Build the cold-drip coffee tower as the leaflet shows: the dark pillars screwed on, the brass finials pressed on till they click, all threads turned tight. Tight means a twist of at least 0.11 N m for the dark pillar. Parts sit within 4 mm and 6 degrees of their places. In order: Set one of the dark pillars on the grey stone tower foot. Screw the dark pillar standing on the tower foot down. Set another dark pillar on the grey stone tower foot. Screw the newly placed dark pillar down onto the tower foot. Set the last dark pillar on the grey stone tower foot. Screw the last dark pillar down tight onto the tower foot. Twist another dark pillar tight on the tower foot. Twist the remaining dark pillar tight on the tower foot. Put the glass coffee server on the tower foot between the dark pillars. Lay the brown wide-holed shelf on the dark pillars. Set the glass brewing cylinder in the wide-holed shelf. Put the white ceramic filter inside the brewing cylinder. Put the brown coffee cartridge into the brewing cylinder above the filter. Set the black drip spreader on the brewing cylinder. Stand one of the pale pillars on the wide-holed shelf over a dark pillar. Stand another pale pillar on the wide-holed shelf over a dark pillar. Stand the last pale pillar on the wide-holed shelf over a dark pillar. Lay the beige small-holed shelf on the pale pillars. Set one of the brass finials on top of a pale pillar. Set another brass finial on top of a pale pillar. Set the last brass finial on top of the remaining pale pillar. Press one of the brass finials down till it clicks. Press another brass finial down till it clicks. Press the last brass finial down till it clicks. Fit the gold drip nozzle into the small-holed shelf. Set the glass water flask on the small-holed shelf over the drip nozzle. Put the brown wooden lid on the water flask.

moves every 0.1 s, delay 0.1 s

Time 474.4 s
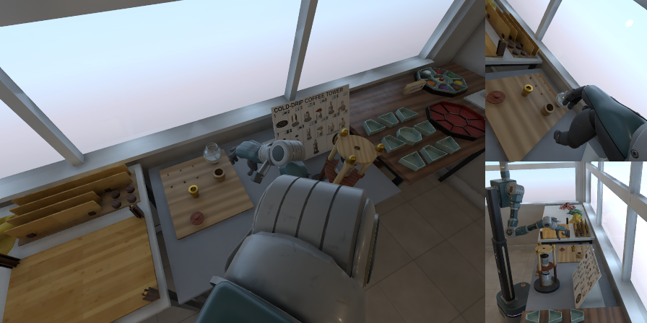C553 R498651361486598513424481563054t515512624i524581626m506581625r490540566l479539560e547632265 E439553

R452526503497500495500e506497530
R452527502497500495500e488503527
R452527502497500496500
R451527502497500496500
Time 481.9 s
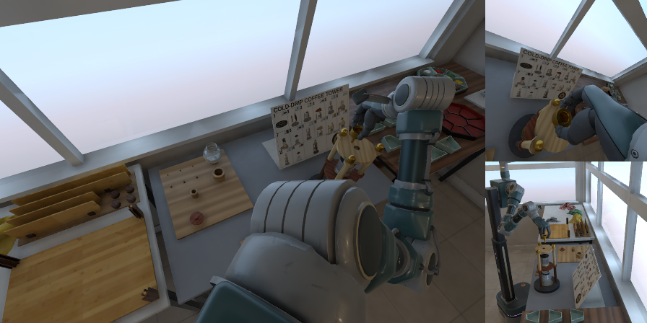C553 R589610365501600500515500599032t515522624i524569626m506569625r490542556l478542551e577612275 E439553

R510515499
R500511499
hold
hold
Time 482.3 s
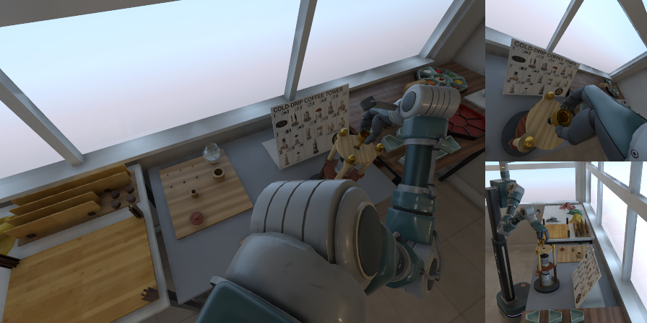C553 R595615365502600500517499599032t515522624i524569626m506569625r490542556l478542551e577612273 E439553

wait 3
R497499500
hold
R497499500
hold
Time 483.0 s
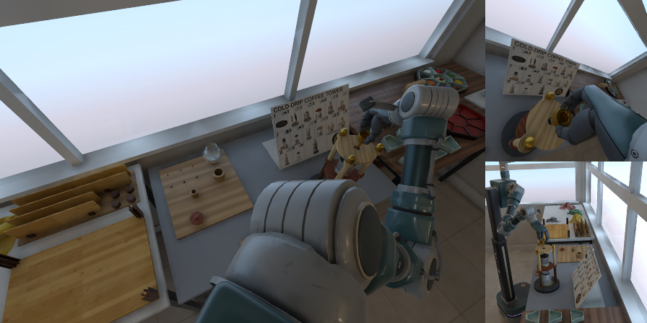C553 R594615366502600500517499599032t515522624i524569626m506569625r490542556l478542551e577612274 E439553

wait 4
R498500500
R498501500
R498502500500500499500
R498503500500500498500
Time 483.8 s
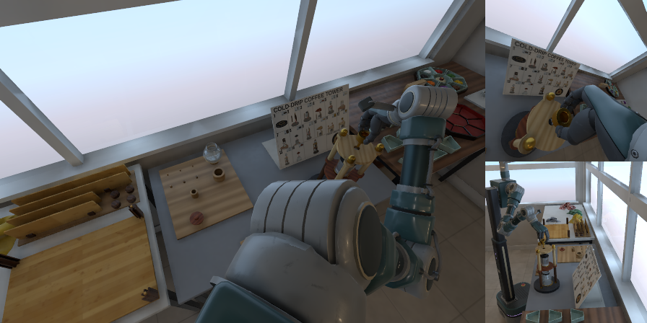C553 R594616366502600500517499599032t515522624i524569626m506569625r490542556l478542551e577612274 E439553

R498503500500500498500
R498504500
R498504500
R499505500
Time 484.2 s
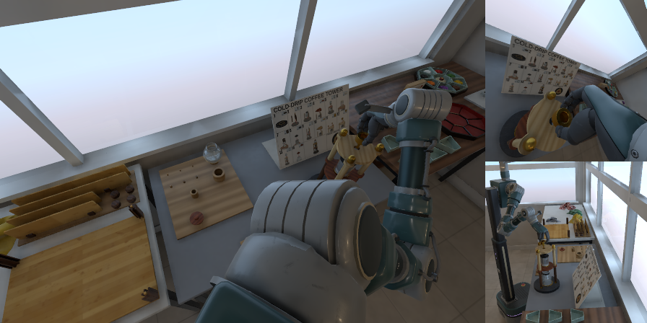C553 R594618366504600500517499599032t515522624i524569626m506569625r490542556l478542551e576613273 E439553

R499504500
R498505499
R498505499
R498505499
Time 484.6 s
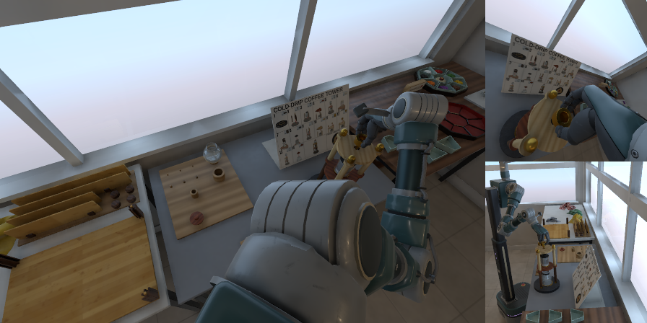C553 R594620366504600500517499599032t515522624i524569626m506569625r490542556l478542551e575614272 E439553

R499504499
R499504499
R498505500
R498505500
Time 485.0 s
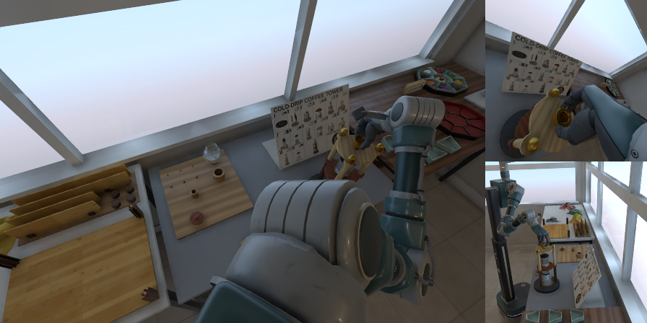C553 R594622366504600500517499599032t515522624i524569626m506569625r490542556l478542551e574615271 E439553

R499504499
R499504499
R498504500
R498505500
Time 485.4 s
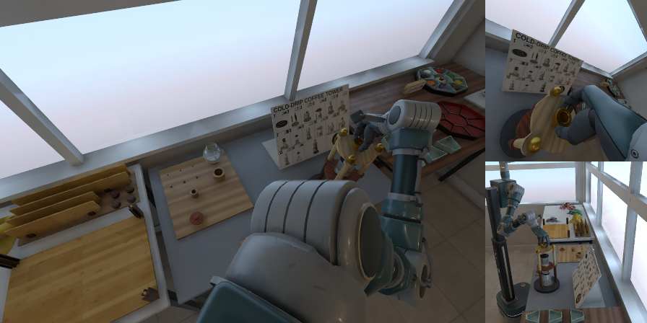C553 R594625366504600500517499599032t515522624i524569626m506569625r490542556l478542551e573616271 E439553

R498505499
R498505499
R498503499
R499499499
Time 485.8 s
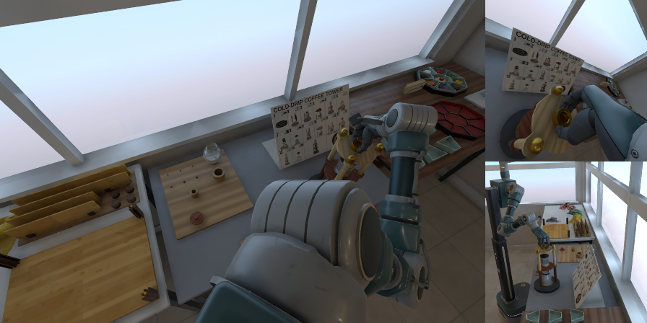C553 R594627366504600500517499599032t515522624i524569625m506569625r490542556l478542551e573616270 E439553

R499499500
hold
hold
R498499499
hold
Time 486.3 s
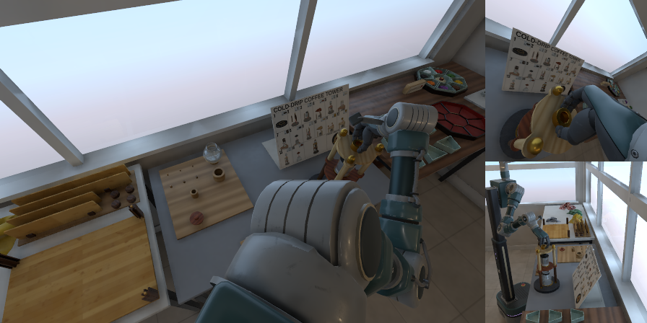C553 R594626366504600500517499599032t515522624i524569626m506569625r490542556l478542551e573616270 E439553

Rt502513497i498493498m500494498r500501500
Rt501504499i499498499m500498499r500501500
Rt500499500i500501500m500501500r500499500
Rt500499500i501501500r500499500
Rt500499500i501502500m500502500
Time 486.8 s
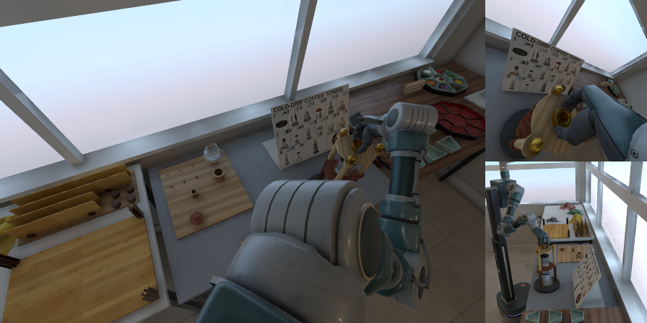C553 R594626366504600500517499599035t516520624i524570625m506570625r490542556l478542551e573616270 E439553

Rt500498500i500502500m500503500
Rt500495500i500506500m500507500r500500501l500499501
Rt500490500i499511500m500511500r500498503l500500503
Rt500489500i499513500m500513500r500499506l500499504
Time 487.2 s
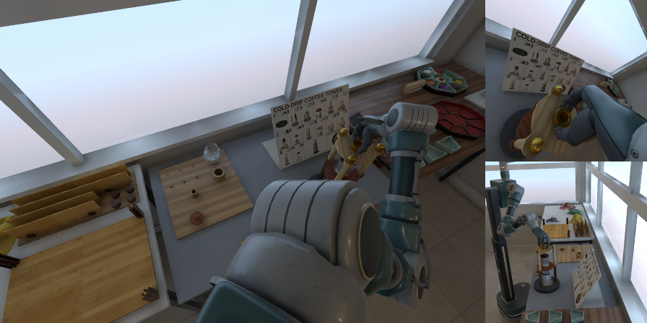C553 R594626366504600500517499599040t516518624i524573625m506573625r490542556l478542551e573616270 E439553

Rl501497504
Rr500500503l501498505
Rr500500502
R498498499r500500502
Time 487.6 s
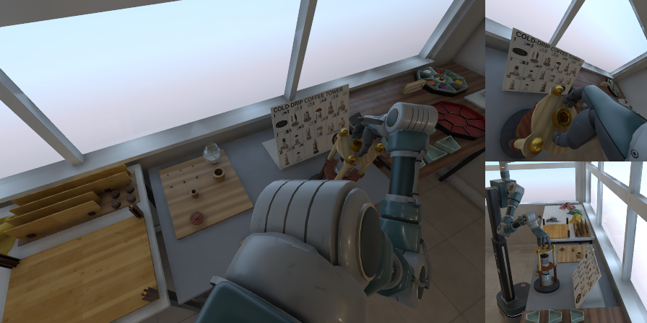C553 R594626366504600500517499599063t515508624i523586625m506586625r490541562l478539556e573616270 E439553

R499491499r500500502l500500502
R497483501r500500502
R486477505r500500502
R473476509500499500500
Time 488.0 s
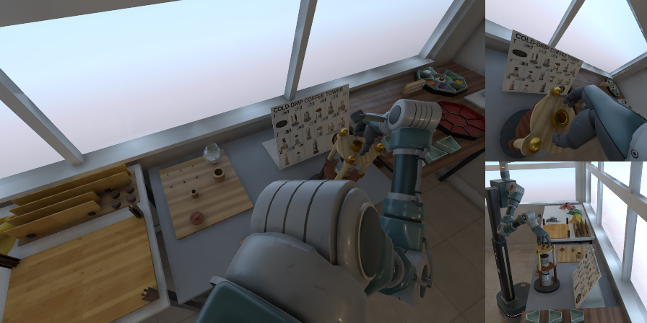C553 R594623366504600500517499599064t515507624i523586625m506586625r490540564l478539559e574615271 E439553

R460486513l501500500
R451499516500498500500
R448509517500498500500
R448513517500498500500
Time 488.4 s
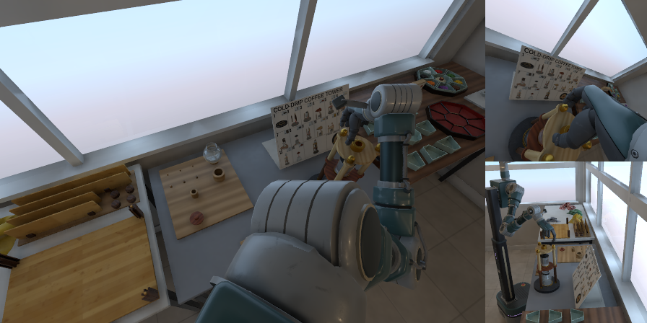C553 R579618371504600500516499599064t515507624i523586625m506586625r490540566l479539560e573615278 E439553

R449515517500498500500
R449516517500497501500
R449517516500497501500
R450518516
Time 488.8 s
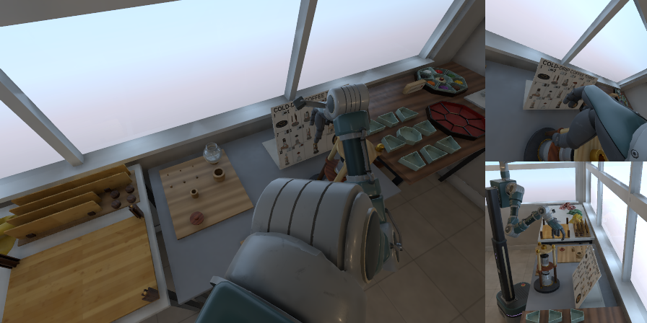C553 R558624379504600500512499599064t515507624i523586625m506586625r490540566l479539560e568619285 E439553

R450518516500498500500
R450519516500497500500
R451520515501497501500
R451520515501497501500
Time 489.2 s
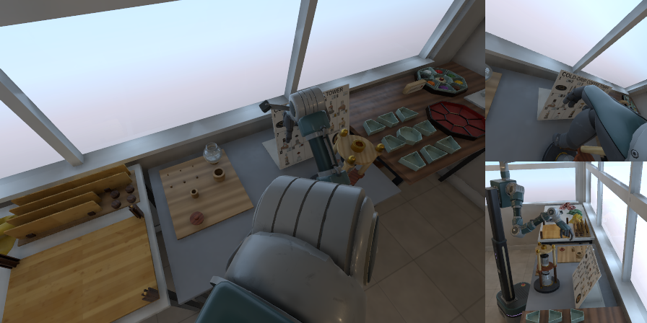C553 R538632386504600500509500600064t515507624i523586625m506586625r490540566l479539560e560622292 E439553

R451520515500497501500
R452520516
R452521516501498500500
R452521515501497500500e476502518
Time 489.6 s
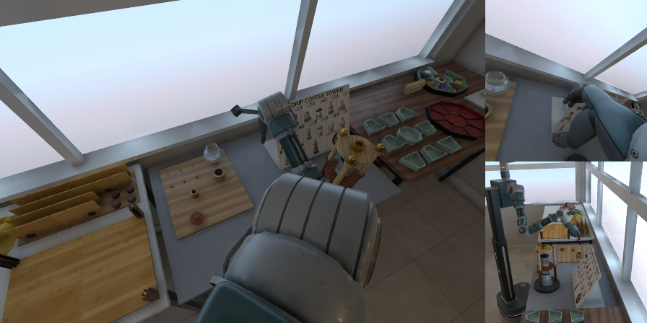C553 R517641393503600500506500600064t515507624i523586625m506586625r490540566l479539560e550624300 E439553

R452521514500497501500e475501518
R453521514500498501500
R452522515501498501500
R452522515501498501500
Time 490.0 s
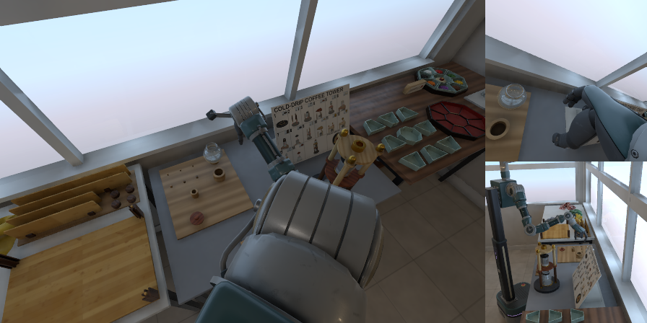C553 R497650400502600500502500600064t515507624i523586625m506586625r490540566l479539560e539625307 E439553

R453523514501497501500
R455524513
R458525512500498501500
R464526510
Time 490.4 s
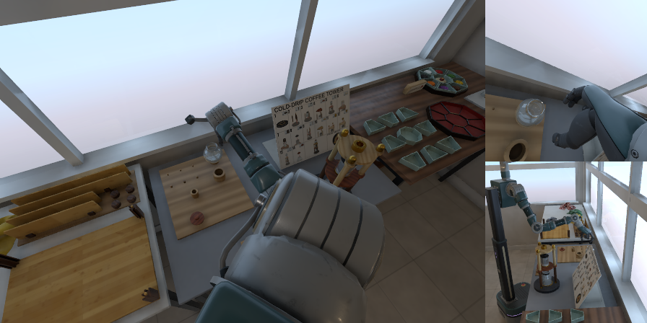C553 R478660407502600501499499600064t515507624i523586625m506586625r490540566l479539560e524624313 E439553

R477523507501499500500
R489519502
R497510500
hold
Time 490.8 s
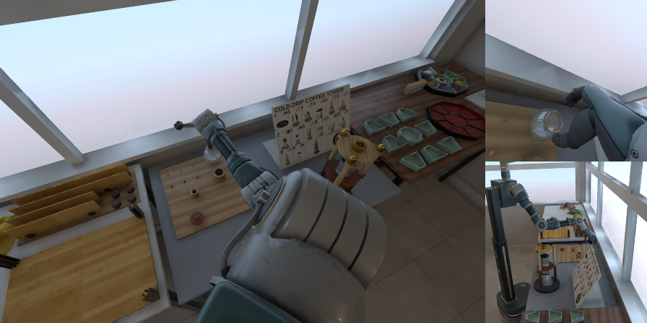C553 R467670411502600501497499600064t515507624i523586625m506586625r490540566l479539560e515623316 E439553

R500499498
R500499498
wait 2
R502499499
R503499498
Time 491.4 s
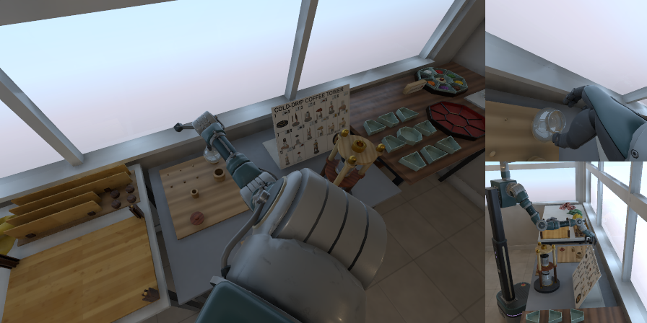C553 R467671411502600501497499600064t515507624i523586625m506586625r490540566l479539560e514623316 E439553

hold
hold
hold
hold
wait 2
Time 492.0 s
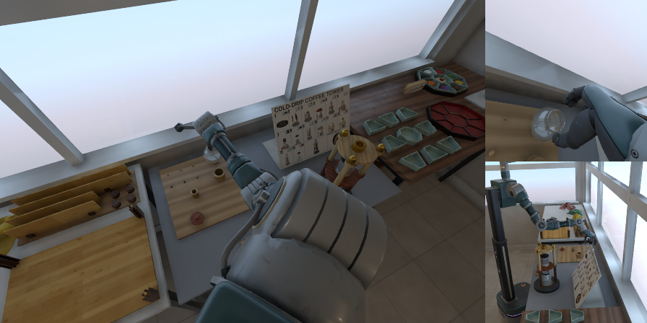C553 R467671411502600501497499600064t515507624i523586625m506586625r490540566l479539560e514623315 E439553

R500503499t500505500i500495500m500495500
R500508498
R500514498t499505500i500495500m500495500
R500517498t499504500i500495500m500495500
R501515498t500504500i500495500m500495500
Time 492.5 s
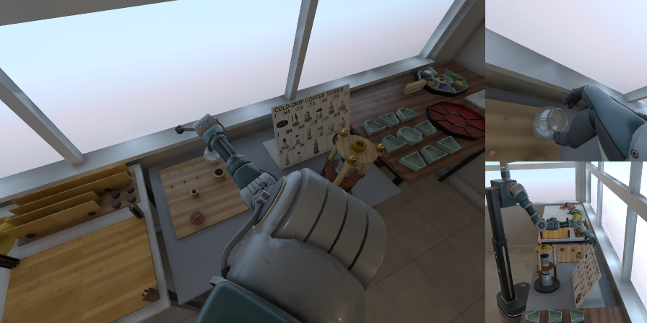C553 R467675411502600501497499600055t515512624i523581625m506581625r490540566l479539560e514623315 E439553

R501511499t500504500i500495500m500495500
R500505499t500504500i500495500m500495500
Rt500499500i500498500m500495500
Rt500505500i500498500m500498500
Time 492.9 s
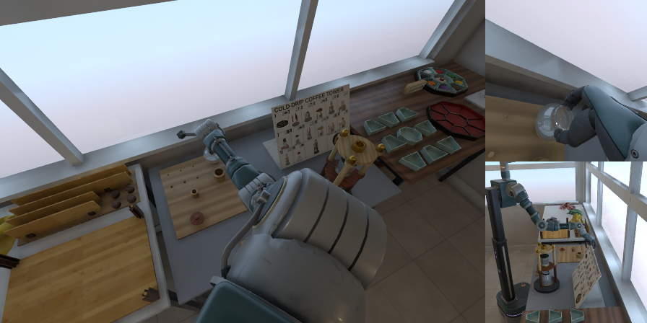C553 R467680411502600501497499600046t515515624i524576626m506576625r490540566l479539560e513623315 E439553

Rt501516498i499494499m500495498r500500498l500500498
Rt502526495i499489498m500491497r500500497
Rt502526494i499488497m500488496l501500497
Rt502527494i499485497m500486496r500500497
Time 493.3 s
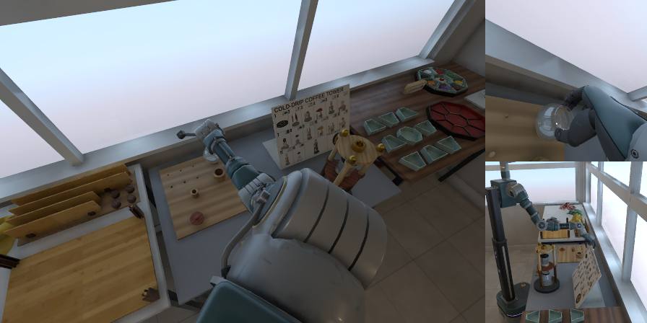C553 R467680411502600501497499600043t515517624i523575625m506575625r490540564l479539558e513623315 E439553

Rr500500497l501501497
hold
Rr500500497l500500498
R501498499t503527493l500500498
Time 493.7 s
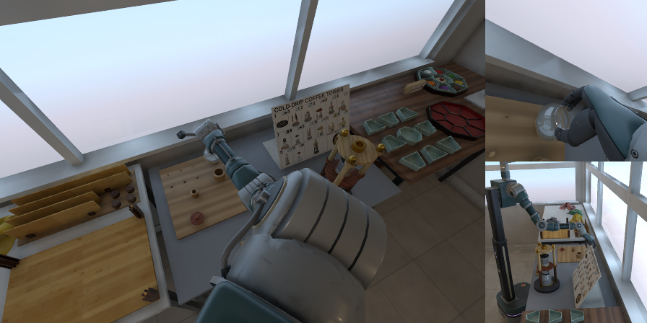C553 R467680411502600501497499600042t515517624i524575625m507575625r490540561l479540555e513623315 E439553

R501491499r500501497l500500498
R501480498
R505466497r500501498l500501498
R511457495
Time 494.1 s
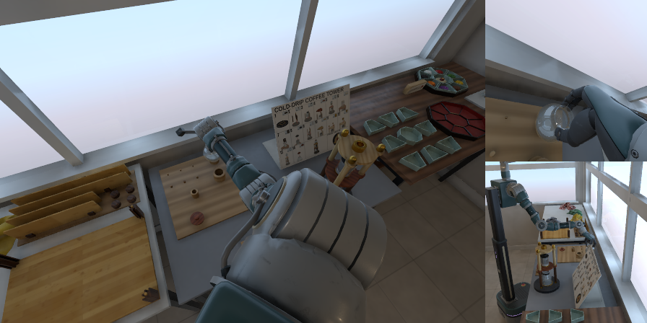C553 R467675410502600501497499600042t515517624i524575625m507575625r490541558l479540553e514623315 E439553

R523455491501500500500
R533459486r499501499l500501499
R540463484501500500500e538501492
R543465484
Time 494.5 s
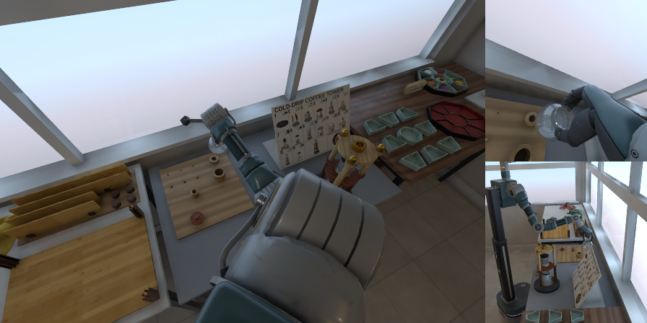C553 R478658406501600503497497600042t515517624i524575625m507575625r490542556l478541551e523624313 E439553

R544468483501500500500
R545470482501500500500
R546470482501500500500
R546470482501500500500
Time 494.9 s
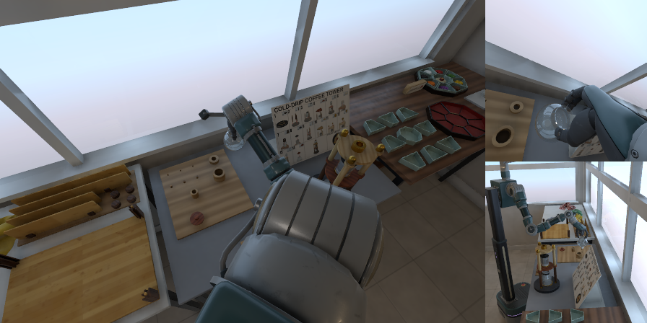C553 R496645399501600505497495600042t515517624i524575625m507575625r490542556l478542551e539625307 E439553

R546471482501500500500
R546472482501500500500
R546472482501500500500
R546472482502500500500
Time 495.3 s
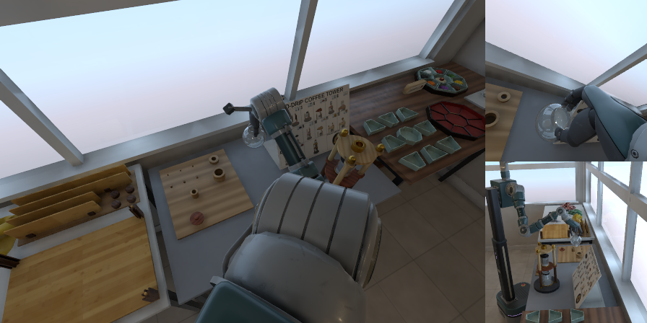C553 R517631391501600507497493600042t515517624i524575625m507575625r490542556l478542551e554623299 E439553

R546473482t504526494r500501500
R546473481501500500500
R546473482501500500500
R546473482502500499500
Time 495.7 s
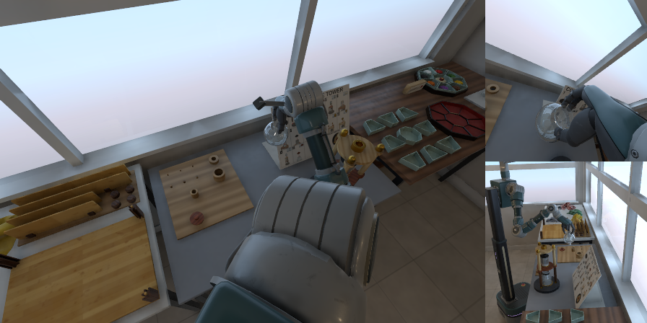C553 R534621385500600509496491600042t517517624i524575625m507574625r490543556l478542551e561621293 E439553

R545474482
R545474481501500500500e519490486
R546474481501500500500
R546475481501500500500t501527493
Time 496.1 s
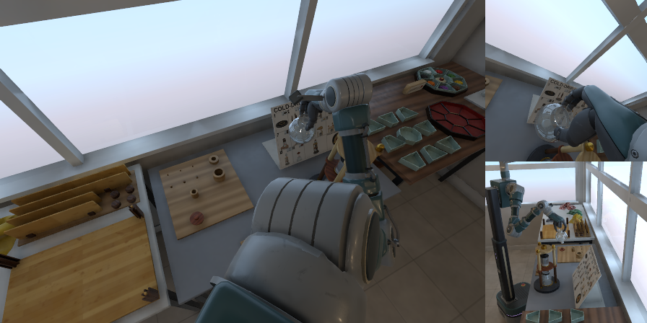C553 R556609376501599512496488599042t517517624i524575625m507574625r490543556l478542551e570617285 E439553

R546476482501500500500
R546477482502500500500
R547478481
R547480481
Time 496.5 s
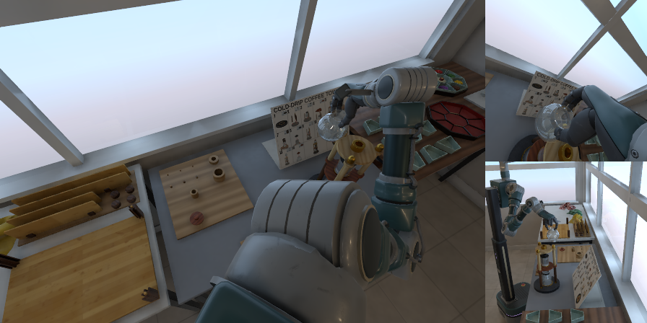C553 R573601370500599514496487599042t516517624i524575625m507574625r490543556l478542551e574614281 E439553

R546483482501500499500
R542489483
R529500487
R514508493
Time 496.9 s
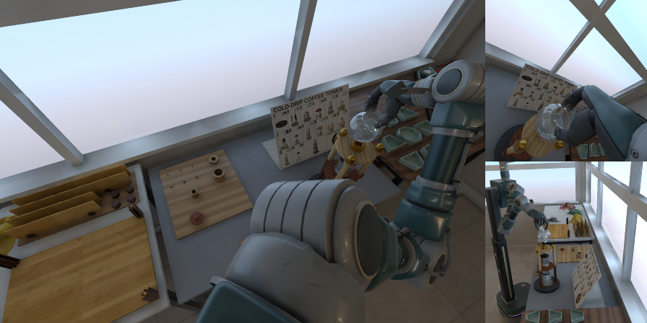C553 R592595363501599514496486599042t516517624i524575625m507574625r490543556l478542551e579609277 E439553

R504507498
hold
hold
hold
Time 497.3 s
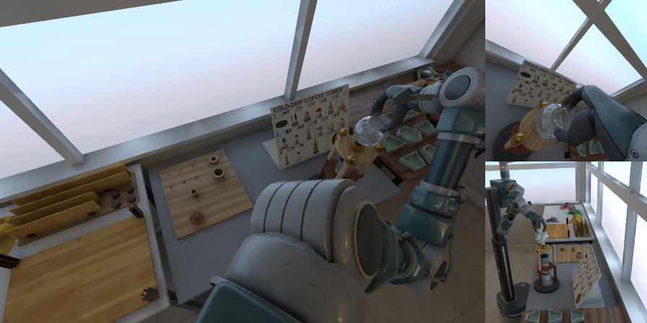C553 R595597362501599514496486599042t516517624i524575625m507574625r490543556l478542551e579610274 E439553

hold
R498499499
R497499499
R496500500
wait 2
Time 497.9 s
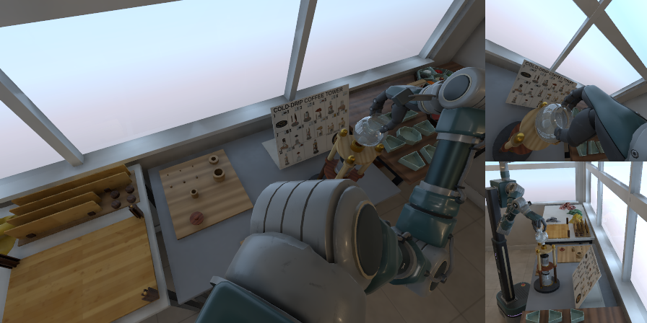C553 R594598362501599514496486599042t516517624i524575625m507574625r490543556l478542551e579610274 E439553

Rt500527493
hold
hold
hold
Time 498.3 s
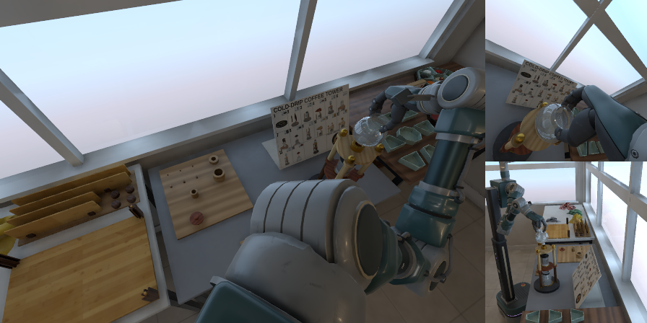C553 R594598362501599514496486599042t515517624i524575625m507574625r490543556l478542551e579610274 E439553

hold
hold
Rt503527493
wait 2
R497499500
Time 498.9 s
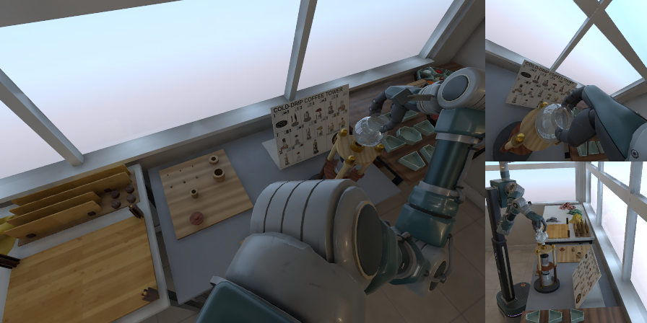C553 R594598362501599514496486599042t515517624i524574625m507574625r490543556l478542551e579610274 E439553

R497501500501500500500
R497502500
R498502500
R498502500
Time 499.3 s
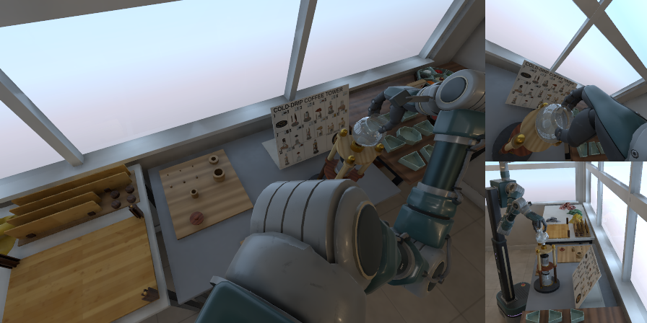C553 R594598362501599515496485599042t515517624i524574625m507574625r490543556l478542551e578611274 E439553

R498504500
R498504500
R498502499t504527494i497486497
R498501498
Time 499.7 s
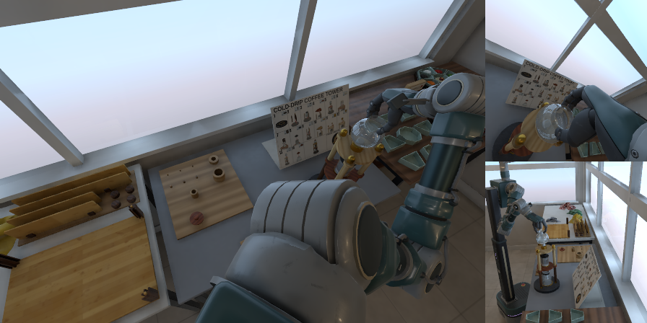C553 R594600363501599515496485599042t515517624i524574625m507574625r490543556l478542551e578611274 E439553

hold
R498500497
R499500497
R499501497
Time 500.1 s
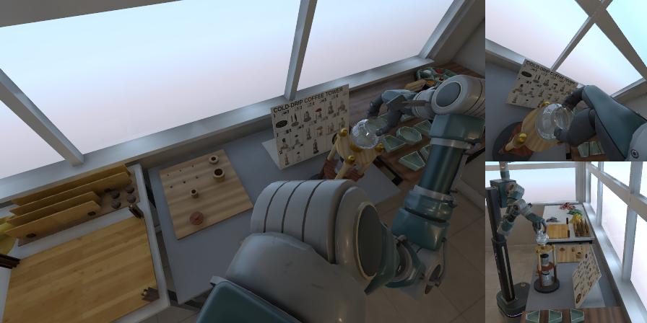C553 R594601362501599515496485599042t516517624i523575625m506574625r490543556l478542551e577612273 E439553

R499501499499500500500
R498501502497500500500t501527493m500488497
R498501505496500500500
R497502505496500499500
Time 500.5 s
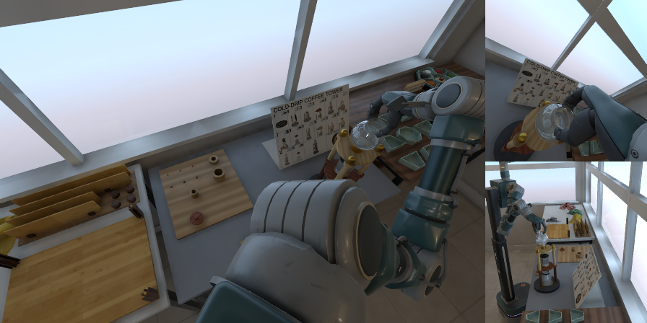C553 R594601362501599513496487599042t516517624i523575625m506574625r490543556l478542551e578611273 E439553

R497502504496500499500
R499502505495500500500
R499502505495500500500
R498503504496500499500
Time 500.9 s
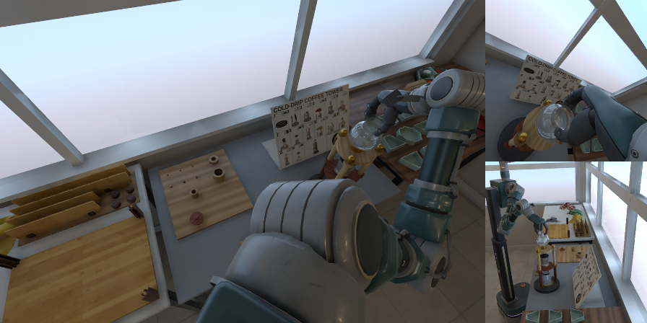C553 R594603364501600506496494600042t516517624i523575625m506574625r490543556l478542551e580608277 E439553

R498503504496500499500
R498502502
hold
hold
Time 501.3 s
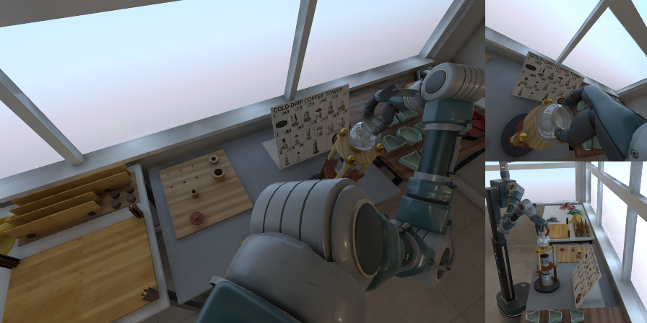C553 R594604366502600501496499600042t516517624i523575625m506574625r490543556l478542551e581607278 E439553

R499501500t500519496i499490498m500491497
Rt500506500i500497500m500497500
Rt500499500i500501500m500501500
Rt500499500i500502500m500502500
Rt500499500i500502500m500502500
Rt500498500i500502500m500502500
Rt500495500i500506500m500506500r500499502l500499501
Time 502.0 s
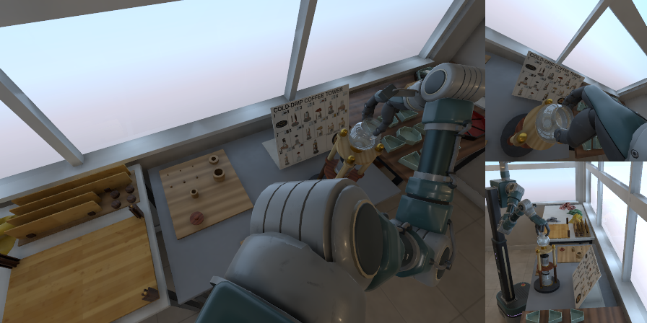C553 R594605366502600501496499600047t515515624i524577625m506577625r490543556l478542551e581607278 E439553

Rl500499504
Rt500498500i500503500r500498506l500499503
R498499499r500499504l501499505
R498497499
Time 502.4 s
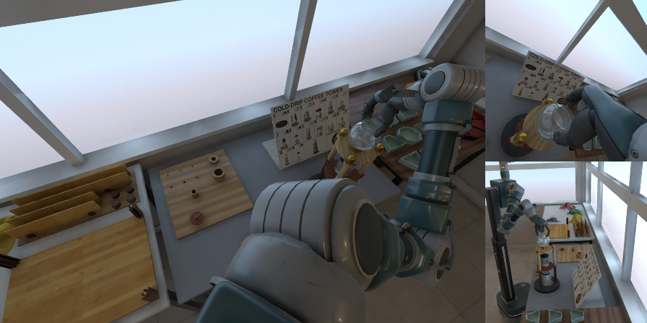C553 R594605366502600501496499600057t515510624i524582625m506582626r490541559l478541554e581607278 E439553

R498489500r500500502l500500503
R494483499r500500502l500500502
R478487496500499500500r500500502
R462497492r500500502
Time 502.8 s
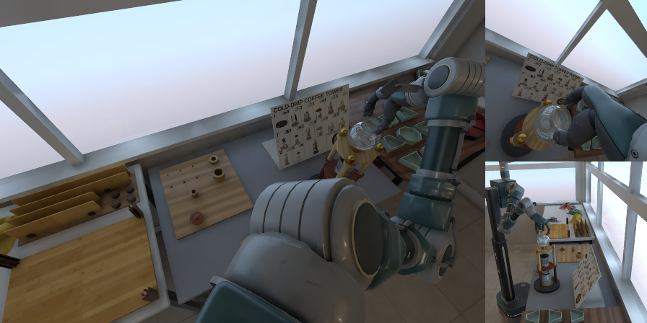C553 R593601366502600502496499600056t515511624i524582625m506583626r490541563l478540557e582606279 E439553

R451510489500498500500r500500502l501500501
R448520488499497500500
R448526489499497500500r500500502e479523489
R449528490500497501500l500499501
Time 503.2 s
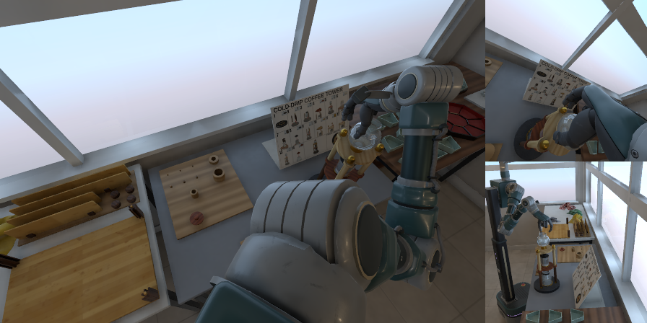C553 R573605361502600501493499600056t515511625i524582625m506583626r490541565l479540559e575614275 E439553

R450529490500496501500
R450529489500496500500
R450530489500496500500
R451531489500496501500
